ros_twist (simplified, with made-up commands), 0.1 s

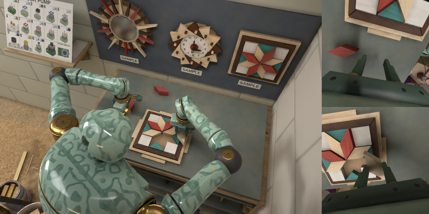R 487 -14 126, 0 0 -100, 53 -85 0, 38. L 378 278 112, 0 0 -100, -90 -44 0, 47. Base. Camera -41 -374 1136, 45 42 -79, 70 -72 1

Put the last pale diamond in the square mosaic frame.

right_twist: {linear: {x: -0.155, y: 0.129, z: -0.010}, angular: {x: -0.02, y: 0.00, z: -0.26}}
right_gripper: {position: 0.028}
left_twist: {linear: {x: 0.000, y: 0.000, z: 0.000}, angular: {x: 0.00, y: 0.00, z: 0.00}}
left_gripper: {position: 0.047}
cmd_vel: {linear: {x: 0.000, y: 0.000}, angular: {z: 0.00}}
